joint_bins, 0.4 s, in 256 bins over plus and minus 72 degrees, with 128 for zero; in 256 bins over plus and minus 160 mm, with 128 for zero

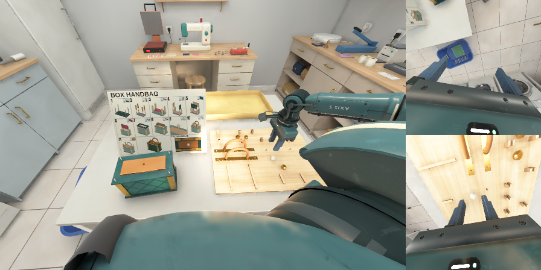R joints 75 98 -97 109 -95 70 -51, 303 -497 113, -1 0 -100, 90 -44 -1, 38. L joints 131 55 -113 79 -69 105 -120, 475 377 426, 0 0 -100, -61 79 -1, 110. Torso joints 472. Base. Head -29 46. Camera 99 -39 581, 61 -34 -72, -49 -87 0

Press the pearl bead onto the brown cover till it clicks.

120 126 120 120 127 112 123 87 128 128 128 128 128 128 128 255 128 128 128 128 128 128
